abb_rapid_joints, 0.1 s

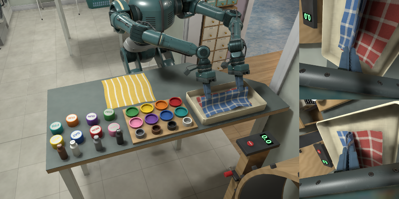R joints 99 4 -112 61 -102 64 -18, 657 -28 67, 51 -9 -85, -84 13 -52, 3. L joints 86 26 -87 67 68 -64 -54, 683 145 66, 51 -8 -86, -84 14 -52, 3. Torso joints 292. Base. Camera 1304 -638 822, -67 32 -67, 44 90 -2
T_ROB_R: MoveAbsJ [99.4,3.8,-112.4,60.7,-101.6,63.9,-17.6], vmax, fine, tool0;
T_ROB_R: g_MoveTo 3.0;
T_ROB_L: MoveAbsJ [85.7,25.5,-86.6,66.7,68.1,-63.8,-54.3], vmax, fine, tool0;
T_ROB_L: g_MoveTo 2.9;
Set_torso [291.8];
Set_base [0.0,0.0,0.0];

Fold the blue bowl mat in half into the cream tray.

T_ROB_R: MoveAbsJ [99.2,3.8,-113.5,61.7,-100.2,63.7,-17.0], vmax, fine, tool0;
T_ROB_R: g_MoveTo 0.3;
T_ROB_L: MoveAbsJ [84.9,26.0,-87.1,67.8,68.1,-64.8,-53.3], vmax, fine, tool0;
T_ROB_L: g_MoveTo 0.1;
Set_torso [293.0];
Set_base [-0.1,0.0,0.0];
